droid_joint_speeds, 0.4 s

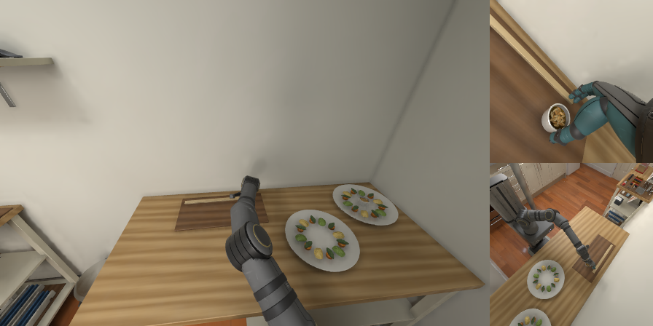R joints -35 64 -54 62 62 39 -20, 684 90 59, 0 0 -100, 100 0 0, 69, tips 13 -1 104, 20 80 105, 6 81 105. Torso joints 534. Base. Camera 29 151 688, 85 -8 -52, -9 -100 0

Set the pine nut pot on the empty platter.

[0.01, 0.05, 0.06, 0.02, 0.02, -0.09, -0.02, 0.48, 0.000, 0.013, 0.000, 0.000, -0.021, 0.000, 0.000, -0.027, 0.000, 0.000, 0.000, 0.000, 0.000]
